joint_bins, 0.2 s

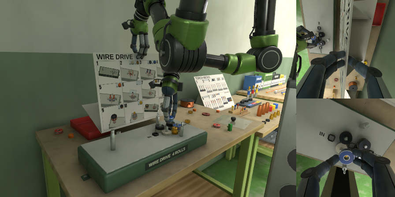R joints -42 -14 112 35 -80 116, 278 34 130, 0 -2 -100, 27 -96 2, 28, tips 0 -22 145, 12 23 146, -12 23 147. L joints -34 12 122 -14 -96 -164, 471 -10 349, 0 0 -100, 98 -21 0, 0, tips 0 8 145, 12 -8 146, -12 -7 146. Torso joints 828. Base. Camera -65 609 360, 59 -77 -24, -79 -62 3

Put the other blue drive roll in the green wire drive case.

126 130 124 128 130 128 26 128 128 128 128 128 128 128 128 128 128 128 128 128 128 128 0 128 128 128 128 128 128 128 128 128 128 128 128 128
